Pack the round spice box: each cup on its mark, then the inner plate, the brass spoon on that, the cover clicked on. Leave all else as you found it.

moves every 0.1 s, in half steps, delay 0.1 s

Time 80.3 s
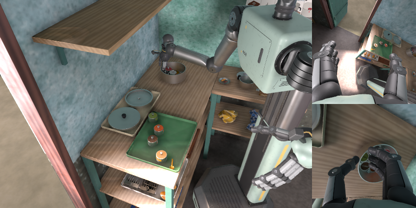C540 R506714604482595525497475597022t500479645i523519646m500519647r477519647e587681548 L564619341428563529515473595126t500576645i523426647m500426647r477426647e684600345

R483502396512468512500
R482502394509468509500
R483502392506466508500
R482500394505466507500
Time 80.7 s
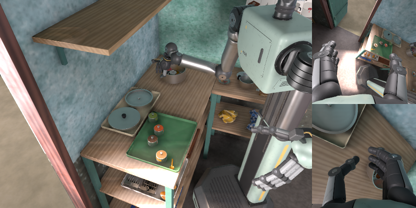C540 R502714584470592526479467592022t500479645i523519646m500519647r477519647e594684539 L564619341428563529515473595126t500576645i523426647m500426647r477426647e684600345

R482500394503468503500
R481502393502466499500
R480502395498466495500
R479500398496466491500
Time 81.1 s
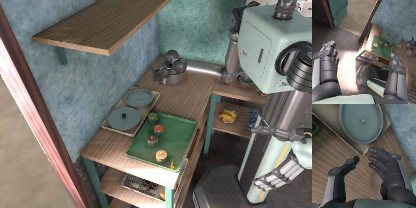C540 R498715560463591520457464583022t500479645i523519646m500519647r477519647e600685534 L564619341428563529515473595126t500576645i523426647m500426647r477426647e684600345

R479498398497466488500e468496523
R478500396495468485500
R480504400496468482500
R481510401496468480500
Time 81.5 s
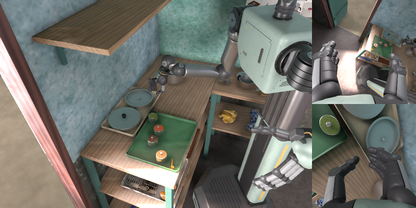C540 R493715537469594510435471571022t500479645i523519646m500519647r477519647e594684539 L564619341428563529515473595126t500576645i523426647m500426647r477426647e684600345

R480516404497468477500
R480524410498470477500
R484538424500472476500
R489548439499474478500
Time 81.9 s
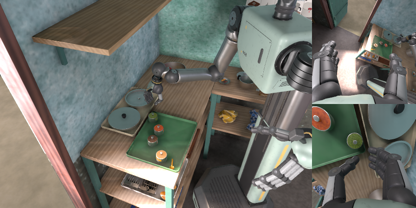C540 R489720516484599503417484553022t500479645i523519646m500519647r477519647e582683535 L564619341428563529515473595126t500576645i523426647m500426647r477426647e684600345

R493548464499480483500
R497540484500486489500
R501522497500492496500
hold
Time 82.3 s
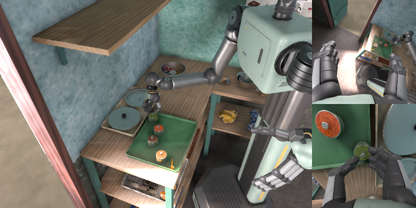C540 R487729509495600502409495541022t500479645i523519646m500519647r477519647e576682526 L564619341428563529515473595126t500576645i523426647m500426647r477426647e684600345

hold
hold
hold
hold
hold
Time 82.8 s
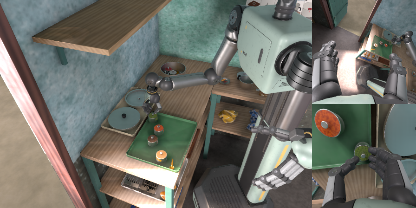C540 R487729509495600502409494541022t500479645i523519646m500519647r477519647e576682526 L564619341428563529515473595126t500576645i523426647m500426647r477426647e684600345

R500500504
hold
R500500504
hold
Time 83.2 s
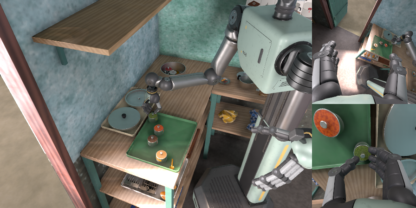C540 R487729509495600502409494541022t500479645i523519646m500519647r477519647e576682526 L564619341428563529515473595126t500576645i523426647m500426647r477426647e684600345

hold
R506510504
R509522505499500498500t500501500i500499500m500498500r500498500
R506524504t500505500i500496500m500495500r500495500
R502518504m500495500r500495500
